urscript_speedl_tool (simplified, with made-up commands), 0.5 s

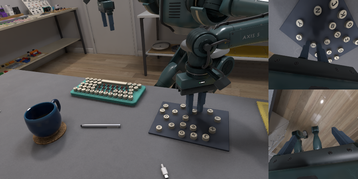R -157 198 983, 0 100 0, -41 0 91, 110. L 151 361 447, 0 100 0, -98 0 -18, 23. Base. Camera 385, -5 52 85, 99 10 0

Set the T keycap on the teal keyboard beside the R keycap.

right: speedl(in_tool([0.000, 0.000, 0.000, 0.00, 0.00, 0.00]), a=5)
right: rq_move(0)
left: speedl(in_tool([0.000, 0.000, 0.001, 0.00, 0.00, 0.00]), a=5)
left: rq_move(255)
set_base([0.000, 0.000, 0.000])
